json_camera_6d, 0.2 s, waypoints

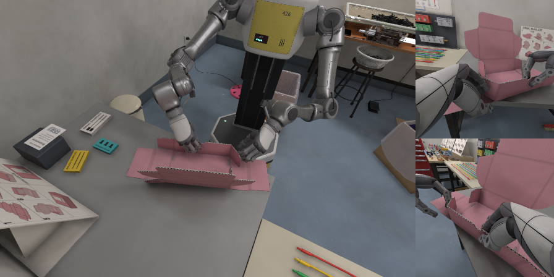R -41 28 832, 35 53 77, 20 76 -62, 0, tips 17 43 133, 23 58 135, 6 55 134, -11 51 130. L 127 46 841, -72 45 53, 16 -64 75, 31, tips 15 -27 134, 24 -73 135, 7 -75 135, -11 -76 132. Base. Camera 1484, 6 -67 -74
{"right": {"position": [-0.041, 0.028, 0.832], "rotation": [0.914, -0.370, -0.164, 0.197, 0.761, -0.618], "gripper": 0.000, "thumb": [0.017, 0.043, 0.133], "index": [0.023, 0.058, 0.135], "middle": [0.006, 0.055, 0.134], "ring": [-0.011, 0.051, 0.130]}, "left": {"position": [0.127, 0.046, 0.841], "rotation": [-0.675, -0.628, -0.387, 0.163, -0.638, 0.752], "gripper": 0.031, "thumb": [0.015, -0.027, 0.134], "index": [0.024, -0.073, 0.135], "middle": [0.007, -0.075, 0.135], "ring": [-0.011, -0.076, 0.132]}, "base": [0.000, 0.000, 0.000]}

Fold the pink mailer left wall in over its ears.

{"right": {"position": [-0.040, 0.032, 0.839], "rotation": [0.913, -0.371, -0.170, 0.195, 0.763, -0.616], "gripper": 0.000, "thumb": [0.010, 0.071, 0.119], "index": [0.021, 0.040, 0.127], "middle": [0.006, 0.052, 0.133], "ring": [-0.011, 0.049, 0.130]}, "left": {"position": [0.083, 0.045, 0.834], "rotation": [-0.692, -0.576, -0.434, 0.171, -0.716, 0.677], "gripper": 0.031, "thumb": [0.015, -0.027, 0.134], "index": [0.025, -0.075, 0.135], "middle": [0.007, -0.075, 0.135], "ring": [-0.011, -0.076, 0.132]}, "base": [-0.001, 0.000, 0.001]}
